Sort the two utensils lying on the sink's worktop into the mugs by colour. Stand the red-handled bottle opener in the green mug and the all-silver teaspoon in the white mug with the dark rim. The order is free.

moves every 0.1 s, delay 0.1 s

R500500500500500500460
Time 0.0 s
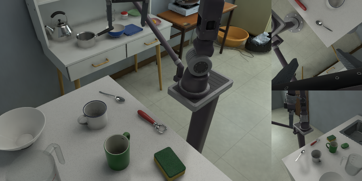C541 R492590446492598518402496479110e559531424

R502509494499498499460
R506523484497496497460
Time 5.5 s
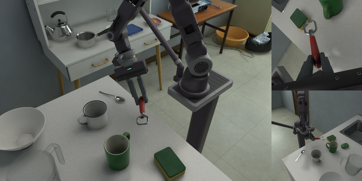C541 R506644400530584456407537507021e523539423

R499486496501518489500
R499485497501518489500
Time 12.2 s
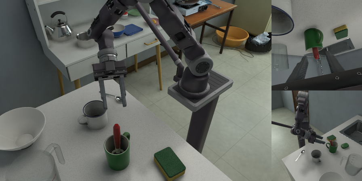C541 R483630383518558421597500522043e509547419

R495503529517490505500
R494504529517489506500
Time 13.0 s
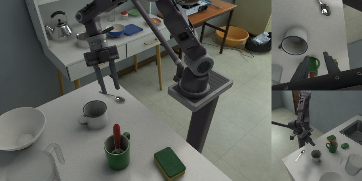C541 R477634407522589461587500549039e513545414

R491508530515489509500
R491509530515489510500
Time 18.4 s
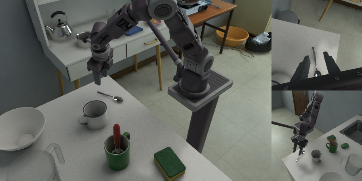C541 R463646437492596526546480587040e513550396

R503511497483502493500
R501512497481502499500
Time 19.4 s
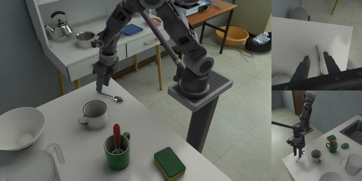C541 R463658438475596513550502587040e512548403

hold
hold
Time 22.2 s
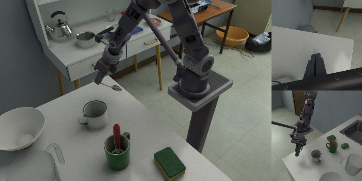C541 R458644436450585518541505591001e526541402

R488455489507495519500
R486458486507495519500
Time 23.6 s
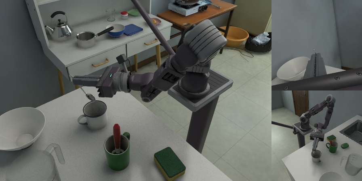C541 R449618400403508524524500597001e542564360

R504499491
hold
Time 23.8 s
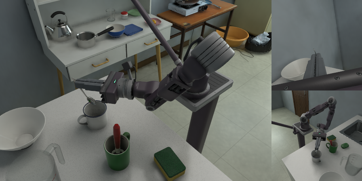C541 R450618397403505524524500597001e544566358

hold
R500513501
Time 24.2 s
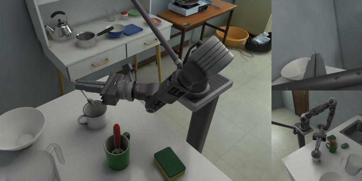C541 R450623397403505524524500597001e541572354

R501542500500500499500
R501539500
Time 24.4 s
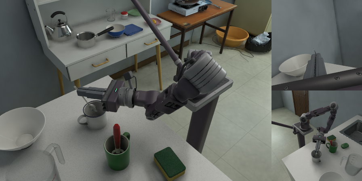C541 R450631397403504524524500597001e538581350

R500531501
R500521500
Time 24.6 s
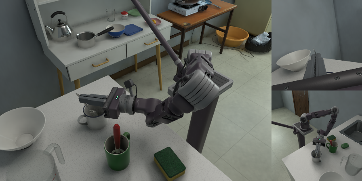C541 R450638397403505524524500597001e536588348

R500514500500500499534
hold
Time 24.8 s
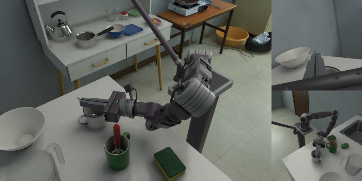C541 R450641397403505524524500597001e535591347

hold
R500502500
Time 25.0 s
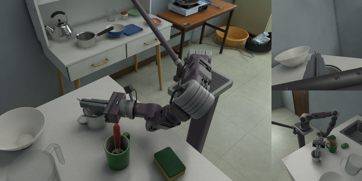C541 R450641397403506524524500597025e535591347

hold
hold
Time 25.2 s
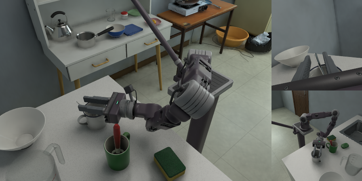C541 R450642397403506524524500597035e535591347

hold
hold
R509486497
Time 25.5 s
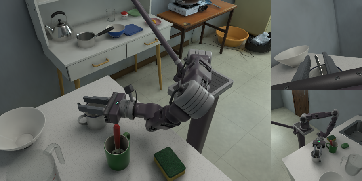C541 R450642397403506524524500597035e535591347

R519472495
R527460493
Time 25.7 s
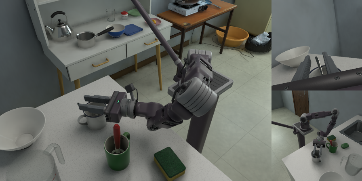C541 R454636396403506524524500597035e540585348

R529456493500500500540
R528457493500500501540
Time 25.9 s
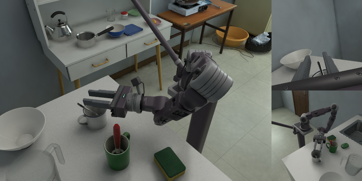C541 R460628395403506523523500597035e548574352

R523463495500500501540
R514477497500500501540
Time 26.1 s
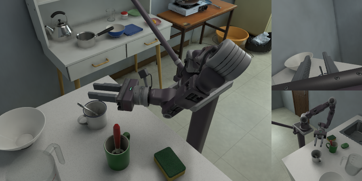C541 R465620394403506523523500597035e555565357

R505490499500500501540
R501498499500500501540
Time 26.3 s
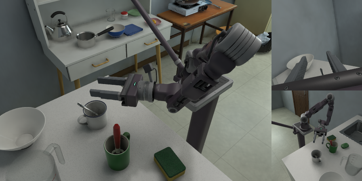C541 R466618394403506523523500597076e557562360

R500500500500500500534
R500500500
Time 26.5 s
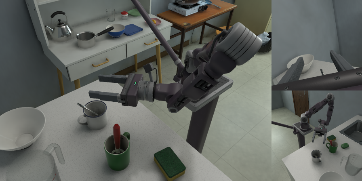C541 R466618393403506523523500597075e557562360

hold
hold
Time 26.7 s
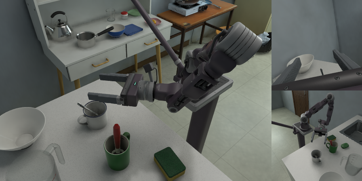C541 R466618394403506523523500597110e557562360

hold
hold
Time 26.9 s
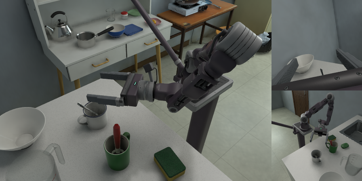C541 R466618394403506523523500597110e557562360

hold
hold
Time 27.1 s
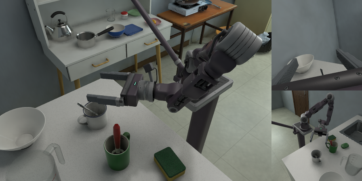C541 R466618394403506523523500597110e557562360

hold
hold
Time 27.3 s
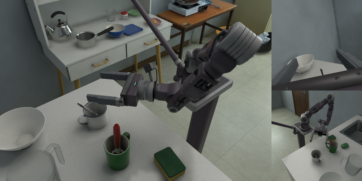C541 R466618394403506523523500597110e557562360

hold
hold
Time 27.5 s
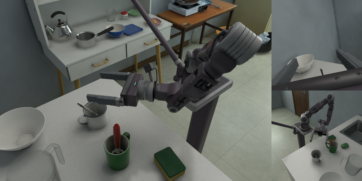C541 R466618394403506523523500597110e557562360

done
